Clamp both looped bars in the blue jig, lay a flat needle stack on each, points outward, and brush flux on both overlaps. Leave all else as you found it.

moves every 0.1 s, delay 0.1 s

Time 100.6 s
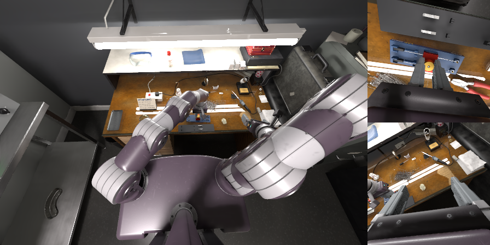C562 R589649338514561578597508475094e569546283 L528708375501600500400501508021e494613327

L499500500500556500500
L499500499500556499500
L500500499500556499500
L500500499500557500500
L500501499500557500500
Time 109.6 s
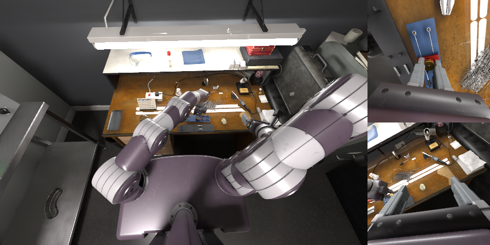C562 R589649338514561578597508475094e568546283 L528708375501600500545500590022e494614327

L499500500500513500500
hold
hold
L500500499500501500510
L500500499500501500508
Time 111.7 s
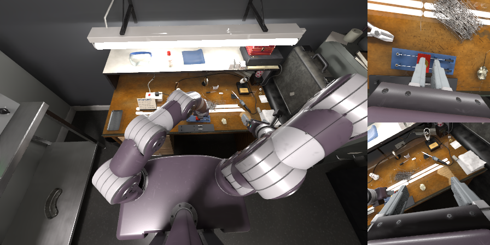C562 R589649338514561578597508475094e568546283 L531703375509593536599495487018e496596320

L502499489507541497500
L501499486506541495500
L500498485505540494500
L500498483505540492500
L499499481505540491500
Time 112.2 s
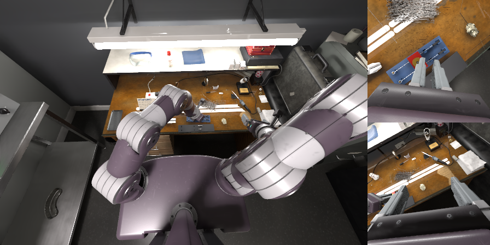C562 R589649338514561578597508475094e569546283 L532703370540587530564497423018e489593323

L497499481505538490500
L496501481504535490500e482513516
L497508487502524493500e489518513
L498516494501511496500e495520509
L499511499
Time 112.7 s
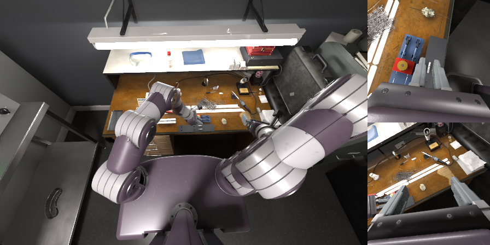C562 R590650338514561578597508475094e569547283 L532704361563577504506500400018e481598330

L499503500
hold
L499499500500500500500
hold
hold
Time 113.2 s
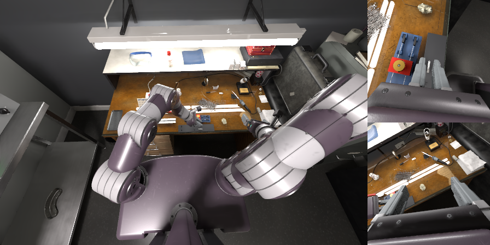C562 R589649338514561578597508475094e569546283 L531707361565576502504500400018e480601332

hold
L499499499
L499502498500500500496
L500506497500499500500
L501507497
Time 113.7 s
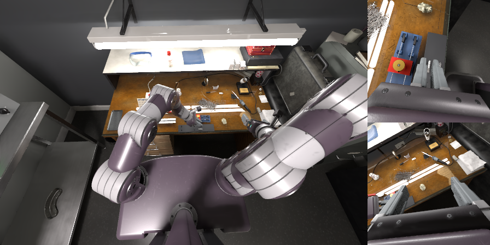C562 R589649338514561578597508475094e569546283 L531708360565576502504500400014e480601332

L500507498
L499505498
L499502499
hold
hold
L499499499501500500493
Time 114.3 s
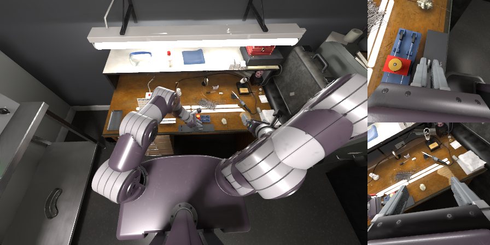C562 R589649338514561578597508475094e569546283 L532711360565576503504500400014e481604331

hold
L499499499500500500500
L499499499500500500497
hold
hold
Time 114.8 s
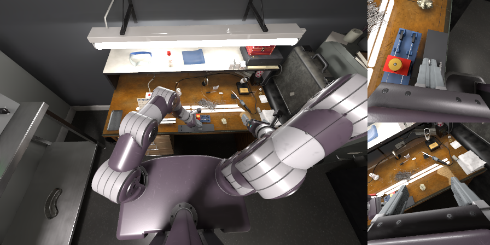C562 R589649338514561578597508475094e569546283 L531711360564576503504500400004e481604331

L500499499500500500508
hold
hold
L499499499
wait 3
L500486500
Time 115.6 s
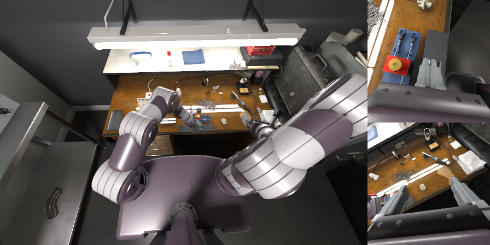C562 R589649338514561578597508475094e569546283 L532711360564576503505500400005e481604331

L502474504
L512475519500502500500
L523485535500504500500
L526494542500504500500
L524501539500503500500
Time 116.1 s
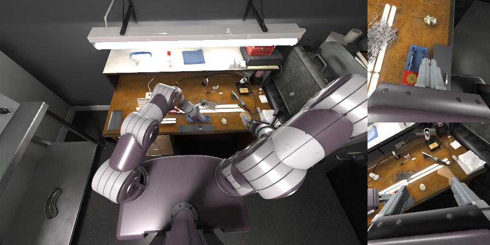C562 R589649338515561578597508475094e569546283 L538702370564577500501500400005e482601333

L515509524501502500500
L505514510
L500511502
hold
hold
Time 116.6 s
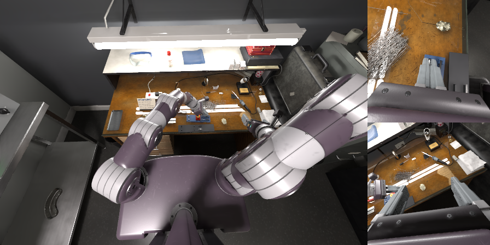C562 R589649338515561578597508475094e569546283 L544707378564577499498500400005e483616333

hold
L500502497
L501504496500501499500
L501503497
L501501499
hold
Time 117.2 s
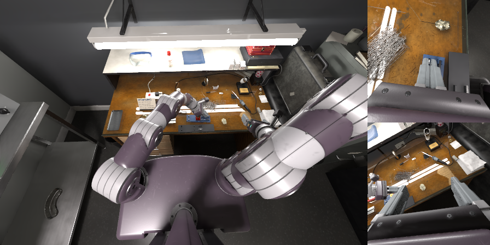C562 R589649338514561578597508475094e569546283 L544708377565576498497500400005e483618333

L499500499500500500510
L499499499500500500505
L499499499
hold
hold
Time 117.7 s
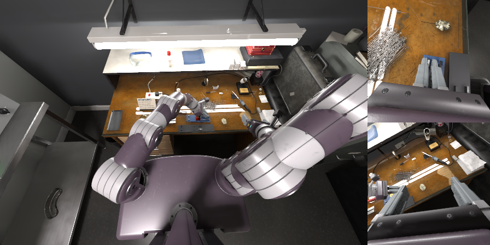C562 R589649338514561578597508475094e569546283 L544708378565576498497500400009e483618333

hold
L499493499
L499487498
L496483493
L492483484500499500509
L485488469500498500500
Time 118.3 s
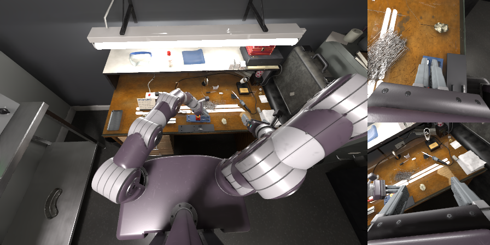C562 R589649338514561578597508475094e569546283 L544705377565576499497500400009e484612333

L478495456499497500500
L474499450499496500500
L475501453
L484509469500498501500
L493516485
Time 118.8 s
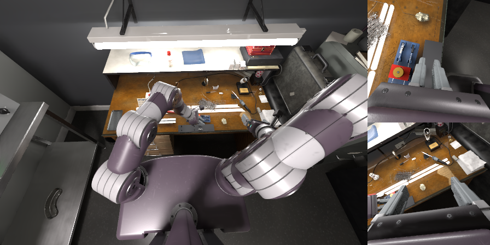C562 R589649338514561578597508475094e569547283 L533702357565576502503501400018e482596330

L498513495499500500500
hold
L499499499
hold
hold
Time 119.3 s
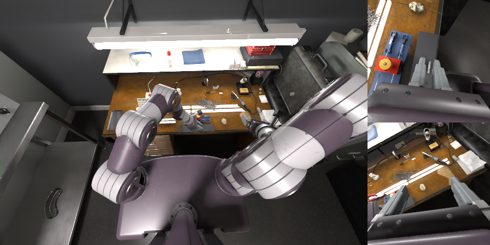C562 R589649338514561578597508475094e569546283 L532707354564577502504500400018e482599329

hold
L499504497500500500496
L499508496
L499508496
L499506498
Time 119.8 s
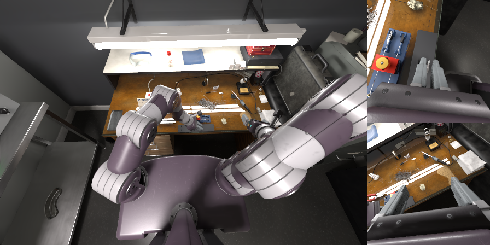C562 R589649338514561578597508475094e569547283 L532709353564577502504500400014e482600329

L499503499
hold
hold
L499499499501500500492
hold
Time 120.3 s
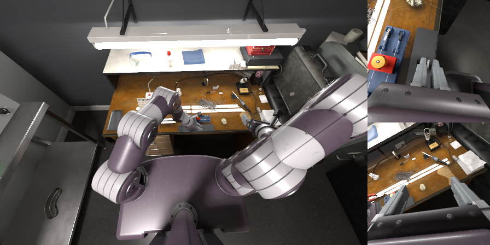C562 R589649338514561578597508475094e569546283 L532711353564577502504500400014e482602329

hold
hold
L500486499
L502474503500501500500
L512475518500502500500
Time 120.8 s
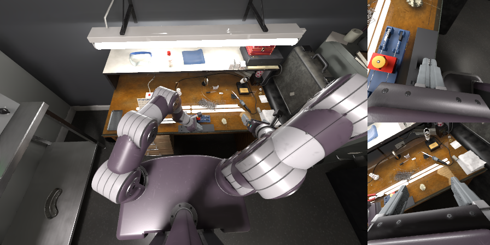C562 R589649338514561578597508475094e569546283 L532709353564577503504500400005e482600329

L522484534500504499500
L526493541500504499500
L523500538500504500500
L515508524
L506514510
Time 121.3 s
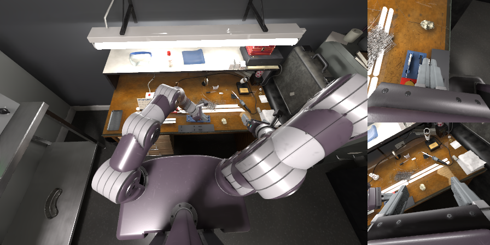C562 R589649338514561578597508475094e569546283 L542702368564576498498500400005e484603331

L501510502
hold
hold
L499500499
hold
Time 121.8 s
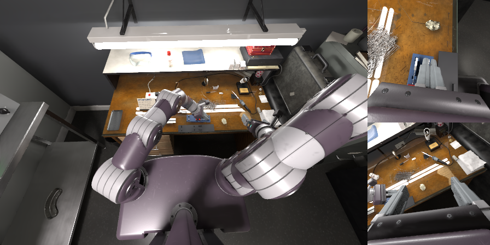C562 R589649338514561578597508475094e569546283 L544706371564576498497500400005e485609332

hold
L499502499
L499505499
L500505499
hold
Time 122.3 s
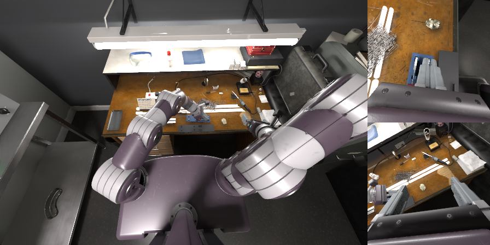C562 R589649338514561578597508475094e569546283 L544707371564576498497500400005e485610332

L500500499
L500500499500500500505
hold
L499499499
hold
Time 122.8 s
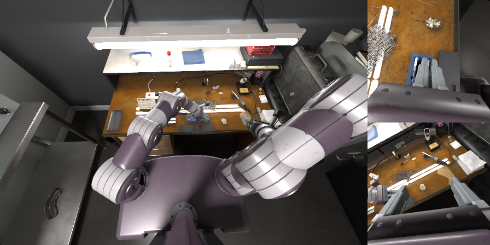C562 R589649338514561578597508475094e569546283 L544708371564576498497500400010e485612332

hold
hold
R498509507499498499500 L499494499
R497520515498496499500 L499487499
R495531524496495499500 L499478500
R494539530495494498500 L498470500498498499500
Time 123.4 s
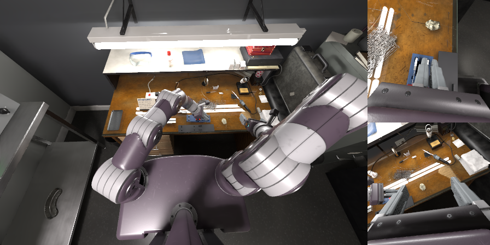C562 R589655342512563577597507479094e571550287 L544705371564576499497500400010e485609332

R493543533495493498500 L491469498490488499500
R493543533495492498500 L482474497481476499515
R493543532495492498500 L477482496476469499500
R493543533495492498500 L475489497474466499500
R494543533495493498500 L474493496473465499500
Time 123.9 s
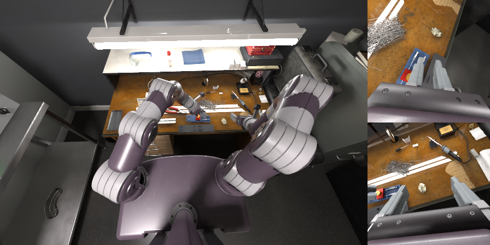C562 R586678360504570572600503492094e576568306 L537693370566575501531474409025e481595332

R495540531495493498500 L474493497473464499500
R495531524496495498500 L474493497473465498500
R496521516498496499500 L474493496473465497500
R498509508499498499500 L474493496474465497500
R499502502e494507493 L474492496475464497500e492493502
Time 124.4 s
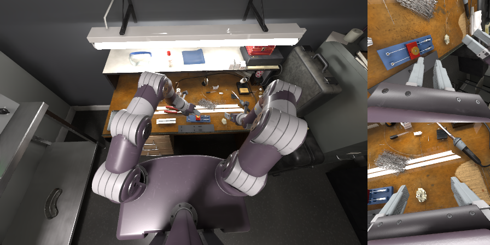C562 R583695373499574567600500501094e576584318 L523690369566575506572439466025e474587333

Re493503491 L474493497475464497500
L473493496475464496500
L473493497476465496500
L473494497476465495500
L473493497476465494500
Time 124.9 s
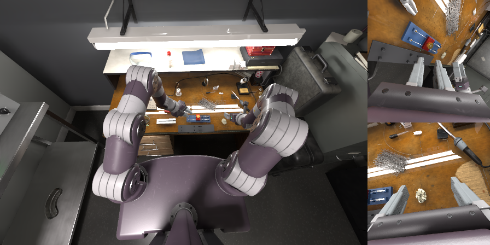C562 R584696373499574567600500501094e575586317 L510687368564575515564436543025e466581333

L473493496476464494500
L472494495477464494500
L472494496477463493500
L472494496478463492500
L472493496479464492500
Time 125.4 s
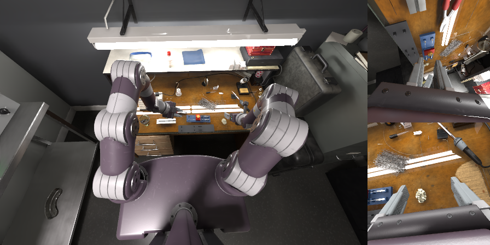C562 R584696373499574567600500501094e575586317 L495684367561575525510462592025e457575332

L472493495479464491500
L472494495479463491500
L471494495480463490500
L471494495481462489500
L471494495482462489500
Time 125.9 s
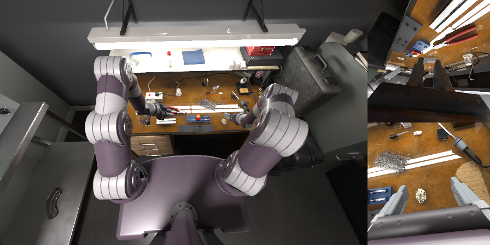C562 R584696373499574567600500501094e575586317 L480681365554577535444501583025e449570329

L471493494482463489500
L471493494483462488500
L471494494484462487500
L471494493484462486500
L470494493485462486500
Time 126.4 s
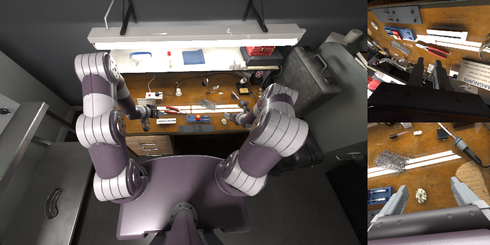C562 R584696373499574567600500501094e575586317 L465678363544578544410537524025e440565326

L470494492486461486500
L471494492487461485500
L471493493488461485500
L471493492489461485500
L470494491490461484500
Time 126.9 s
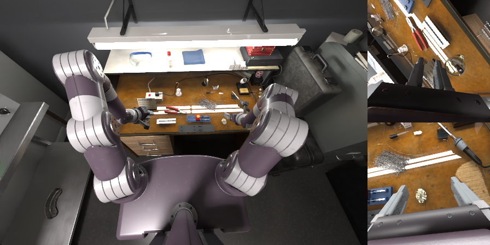C562 R584696373499574567600500501094e575586317 L449675359531579552433557453025e433561321

L470494492492461484500
L471493492493460483500
L472493491493460483500
L472493491494461483500
L473494491495463484500
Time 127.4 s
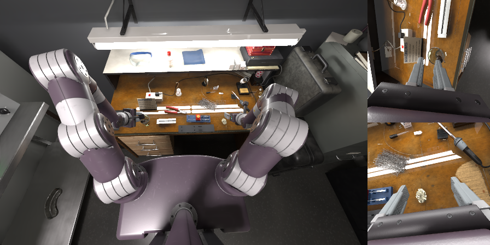C562 R584696373499574567600500501094e575586317 L434671355516580558501559419025e426557316

L478495493497470487500
L484496495498479491500
R500499499 L491498497499489495500
hold
hold
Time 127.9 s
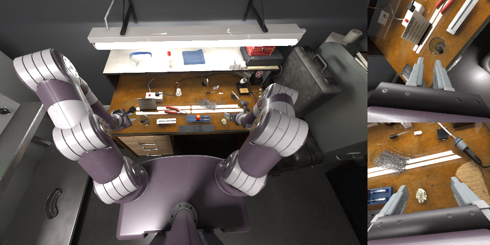C562 R584696373499574567600500501094e575586317 L425670353508580559543551425025e422555312

L500499499500500501500
hold
hold
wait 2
L501500500
hold
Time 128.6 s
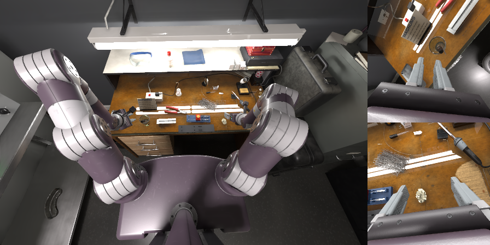C562 R584696373499574567600500501094e575586317 L425670353507580559542551425025e423555312

hold
hold
L505510496500501500500e501511502
L511522494500503500500
L516531493500504500500
L517533494501504500500
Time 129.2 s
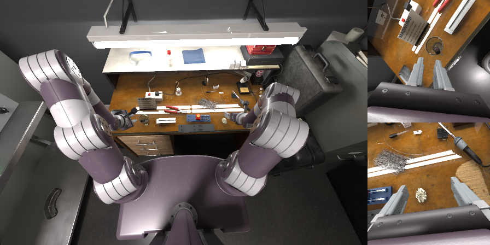C562 R584694373499575567600500501094e574584317 L427672352508581559541551424025e423557314

L513530498
L507520503
L502509503
hold
hold
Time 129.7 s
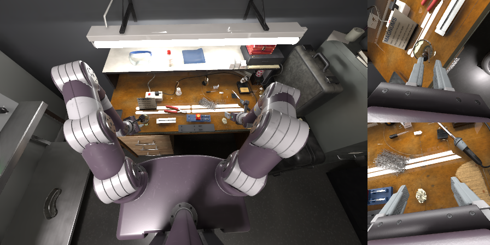C562 R584694373499575567600500501094e574584316 L433685352510580559538552423025e423570323

hold
L500504502500500500492
L500509505
L500509505
L500507504
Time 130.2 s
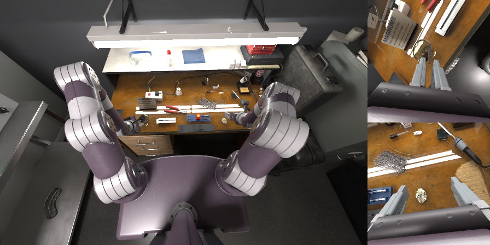C562 R584694373499574567600500501094e574584317 L433687353510580559538551423017e423572324

L501506503
L501505503
hold
L500500500
hold
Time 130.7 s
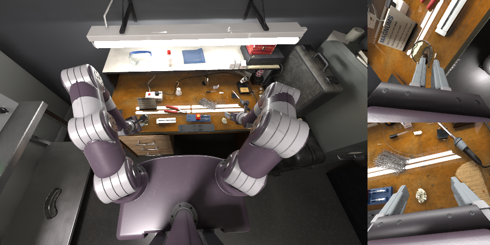C562 R584694373499575567600500501094e574584316 L433690355510580559538552423017e423576326

L500499499500500500484
hold
hold
hold
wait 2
L500490494
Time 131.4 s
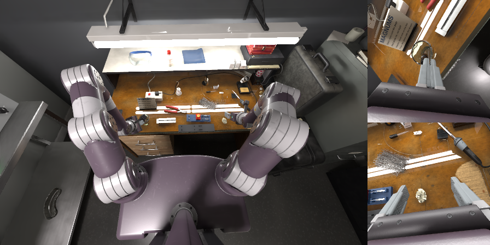C562 R584694373499575567600500501094e574584316 L433690355510580559538551423002e423575326

L500479488
L499473484
L500472483
L501469485
L505468489
